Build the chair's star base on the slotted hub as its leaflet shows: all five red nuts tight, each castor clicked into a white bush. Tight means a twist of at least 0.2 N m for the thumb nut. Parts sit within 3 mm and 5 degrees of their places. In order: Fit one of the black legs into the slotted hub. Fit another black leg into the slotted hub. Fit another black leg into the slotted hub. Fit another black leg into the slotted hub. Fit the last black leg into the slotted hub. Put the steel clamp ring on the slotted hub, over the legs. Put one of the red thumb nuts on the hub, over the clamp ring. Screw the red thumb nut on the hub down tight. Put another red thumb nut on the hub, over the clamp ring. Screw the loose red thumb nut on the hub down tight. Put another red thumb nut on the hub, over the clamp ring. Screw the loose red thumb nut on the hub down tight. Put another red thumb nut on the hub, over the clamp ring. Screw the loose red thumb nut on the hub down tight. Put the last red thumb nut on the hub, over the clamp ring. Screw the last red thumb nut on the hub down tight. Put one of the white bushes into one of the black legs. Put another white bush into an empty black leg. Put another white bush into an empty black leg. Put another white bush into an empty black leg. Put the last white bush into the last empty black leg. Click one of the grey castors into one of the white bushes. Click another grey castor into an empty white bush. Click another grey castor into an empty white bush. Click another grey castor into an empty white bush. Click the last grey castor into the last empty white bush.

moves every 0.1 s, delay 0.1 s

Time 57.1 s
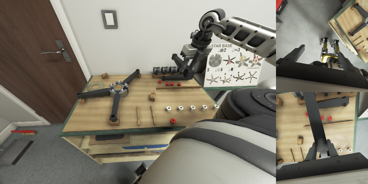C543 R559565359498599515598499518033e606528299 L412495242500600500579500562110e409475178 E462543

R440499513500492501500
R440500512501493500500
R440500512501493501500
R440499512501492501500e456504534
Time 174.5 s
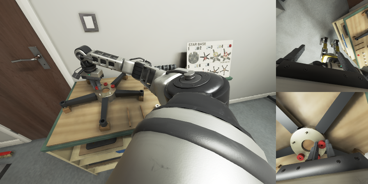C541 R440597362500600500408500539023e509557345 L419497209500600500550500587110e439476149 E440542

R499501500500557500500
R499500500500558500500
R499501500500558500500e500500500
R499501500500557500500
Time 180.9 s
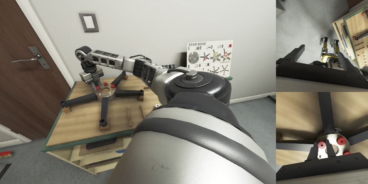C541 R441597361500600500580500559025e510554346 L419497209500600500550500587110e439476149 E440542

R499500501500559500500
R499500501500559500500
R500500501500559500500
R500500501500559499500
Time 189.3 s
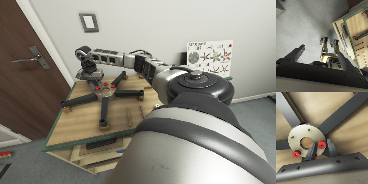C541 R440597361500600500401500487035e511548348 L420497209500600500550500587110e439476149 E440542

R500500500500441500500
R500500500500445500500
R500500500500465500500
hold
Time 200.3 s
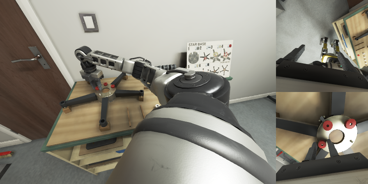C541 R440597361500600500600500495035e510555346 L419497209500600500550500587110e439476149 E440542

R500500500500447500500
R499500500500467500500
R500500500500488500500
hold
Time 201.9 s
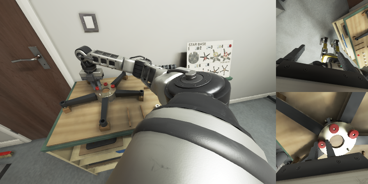C541 R440597362500600500600500508023e510554346 L419497209500600500550500587110e439476149 E440542

hold
R500500500500513500500
R500500500500528500500
R500500500500535500500
R500500500500534500500
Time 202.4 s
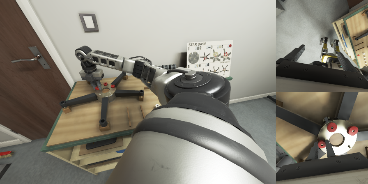C541 R440597362500600500599500489023e510555346 L419497209500600500550500587110e439476149 E440542

R500500500500522500500
R500500501500509500500
hold
hold
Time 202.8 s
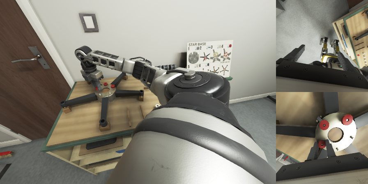C541 R440597362500600500591500460024e510556345 L419497209500600500550500587110e439476149 E440542

R500500500500502500512
hold
hold
hold
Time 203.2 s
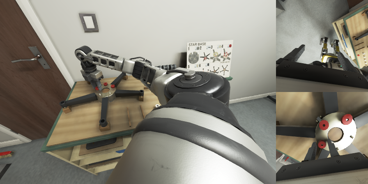C541 R440597362500600500591500458036e510556346 L419497209500600500550500587110e439476149 E440542

R500495500
R501485500500499500500
R511479495499490500500
R530481486496474501500e532488511
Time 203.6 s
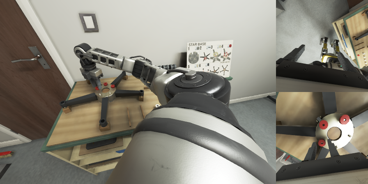C541 R441593361500600500592500460036e509555346 L419497209500600500550500587110e439476149 E440542

R545485479493460502500e549488512
R553489475492453503500
R553493474492450505503
R550495476492448507500
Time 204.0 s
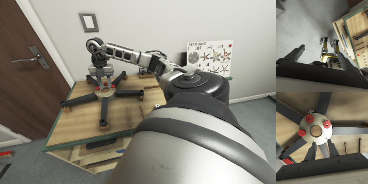C541 R463587351499599489596504529039e534549350 L419497209500600500550500587110e439476149 E440542

R547496477492448508500
R545497478492448509500
R543498479492448511500
R542499479492449513500
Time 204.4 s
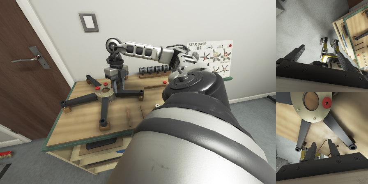C541 R483585341498597477546521586039e556540347 L419497209500600500550500587110e439476149 E440542

R542501479492449515500
R542504480492450516500
R543508480492451517500e534465475
R545512479493453519500e533472471
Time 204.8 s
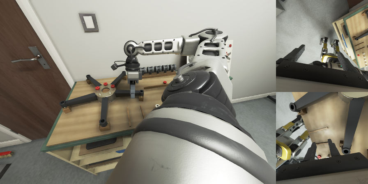C541 R502587332498593464469533589039e573524337 L419497209500600500550500587110e439476149 E440542

R546516478493455520500
R546520478494456520500
R546522479494458521500
R545524479494461521500
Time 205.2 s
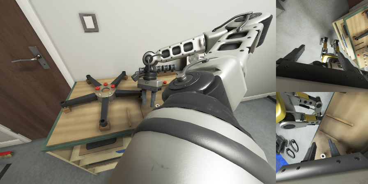C541 R522596322496588453414521546039e584514324 L419497209500600500550500587110e439476149 E440542

R541524481495466519500
R531519486497474514500
R520512491498484509500
R509506496499492504500
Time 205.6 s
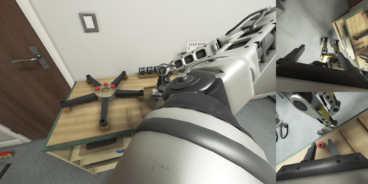C541 R536604316496585447400501509039e588512318 L419497209500600500550500587110e439476149 E440542

R503502500
hold
hold
hold
R500505500
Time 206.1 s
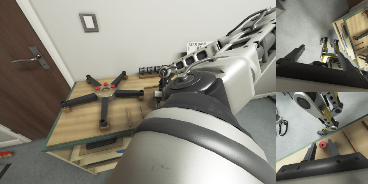C541 R537605315497585447400500506039e588512318 L419497209500600500550500587110e439476149 E440542

R501510501e498506505
R501511501e499507505
R500510501
R500508500
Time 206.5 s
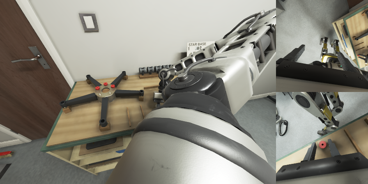C541 R537608316497585447400500506039e587514320 L420497209500600500550500587110e439476149 E440542

R500505500
R500502500
hold
hold
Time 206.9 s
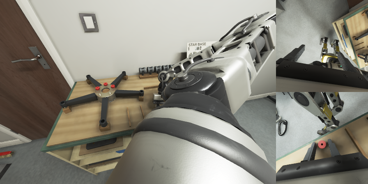C541 R537611316497585447400500506039e587515322 L419497209500600500550500587110e439477149 E440542

R500500500500500500461
hold
hold
hold
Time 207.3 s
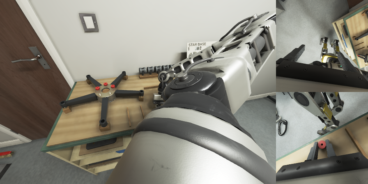C541 R537611316497585447400500506025e587515322 L419497209500600500550500587110e439477149 E440542

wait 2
R499491500
R495482502
R480480508500499500500
R462483515
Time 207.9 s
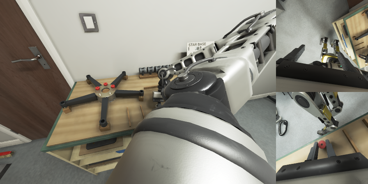C541 R533604317497585447400500506025e587515321 L420497209500600500550500587110e439477149 E440542

R451488519500498500500
R446490521500498500500
R444491521500498500500
R444491521500498501500
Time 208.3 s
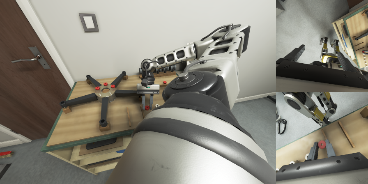C541 R510599326499585447400501503025e575526336 L419497209500600500550500587110e439477149 E440542

R444491522500498501500
R444491522500498500500
R444491522501498500500
R445491521501498500500
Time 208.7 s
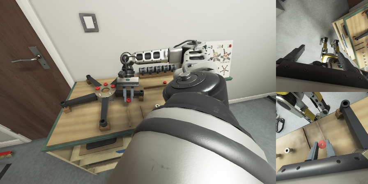C541 R489596335501584446400500500025e560537345 L419497209500600500550500587110e439477149 E440542

R448492520500498500500e445515512
R452493519500498501500
R463494515501498501500
R476496510
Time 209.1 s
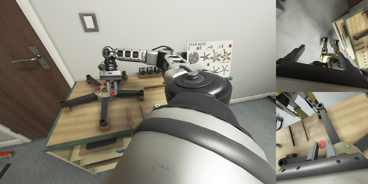C541 R467592343502584446400500497025e537545351 L419497209500600500550500587110e439476149 E440542

R489499505
hold
hold
R501500501
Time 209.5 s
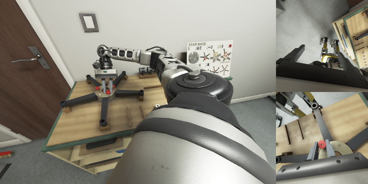C541 R462591345502585447400500496025e529546351 L420497209500600500550500587110e439476149 E440542

hold
R500500500
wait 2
R500501505
R499501510
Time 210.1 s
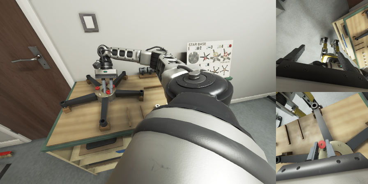C541 R462591345502585447400500496025e529546351 L419497209500600500550500587110e439476149 E440542

R499501512
R499502511
R499503507
R500504503
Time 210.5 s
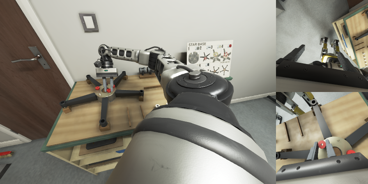C541 R462592350502585447400500496025e527546351 L419497209500600500550500587110e439476149 E440542

R500505501
R500505500
R500504500
R500503500
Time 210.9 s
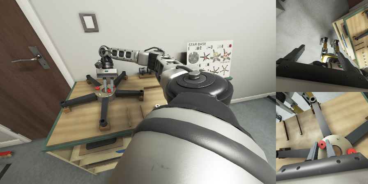C541 R462594351502585447400500496025e527546351 L419497209500600500550500587110e439476149 E440542

hold
hold
hold
R500502500
R500503500
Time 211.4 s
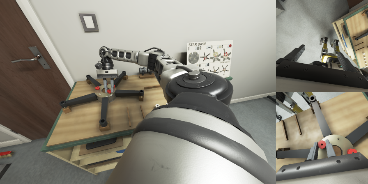C541 R462595351502585447400500496025e527547350 L419497209500600500550500587110e439476149 E440542

R500503500
R500501500500500501510
hold
hold
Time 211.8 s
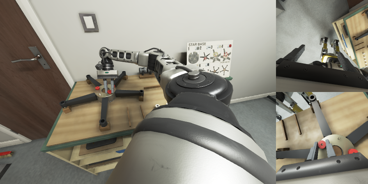C541 R462596351502585447400500496035e527547350 L419497209500600500550500587110e439476149 E440542

hold
R500500500502498501500
R500500500508485508500
R500500501514471516500
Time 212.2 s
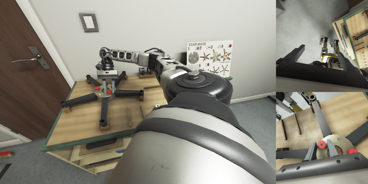C541 R462596351502585448400499495035e527547350 L419497209500600500550500587110e439476149 E440542

R500500501517464517500
R500501501517461515500
R500501502517460513500
R500502502518460510500
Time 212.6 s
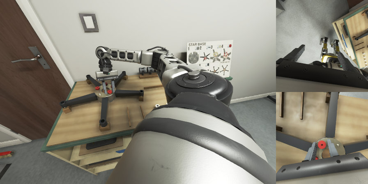C541 R462596351502595470418484445035e531545351 L419497209500600500550500587110e439476149 E440542

R500503501518459507500
R500503501516461504500
R500501501510476502500
hold
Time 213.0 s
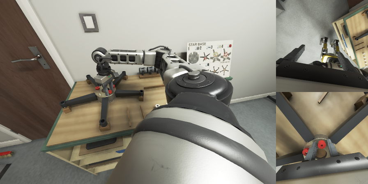C541 R462597352500600497467497406035e534545351 L419497209500600500550500587110e439476149 E440542

hold
hold
R500501500500525500465
R500501500500550500500
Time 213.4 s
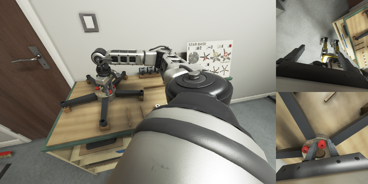C541 R462597352500600500469500405030e534545351 L419497209500600500550500587110e439476149 E440542

R500501500500558500500
R500501499500559500500e500499500
R500501499499559500500
R500501499499559500500
